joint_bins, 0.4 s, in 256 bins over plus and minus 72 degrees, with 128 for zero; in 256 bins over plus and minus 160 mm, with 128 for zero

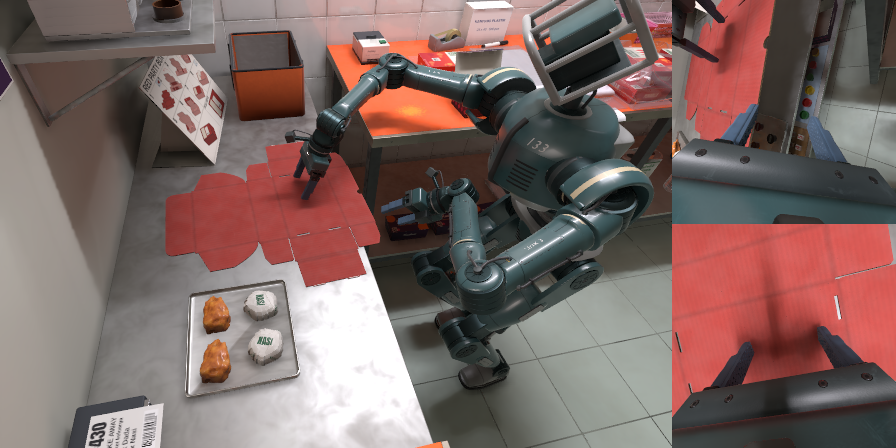R joints 94 39 -100 84 -103 66 45, 612 -207 829, 40 2 -92, 8 -100 1, 90. L joints 74 18 -101 129 -162 81 19, 374 -61 803, 64 -42 -64, -71 -1 -70, 70. Torso joints 267. Base. Camera 726 698 1588, -17 -68 -71, -98 21 3

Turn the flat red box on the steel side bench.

125 127 127 126 126 126 128 208 128 128 128 128 128 128 128 161 128 128 128 128
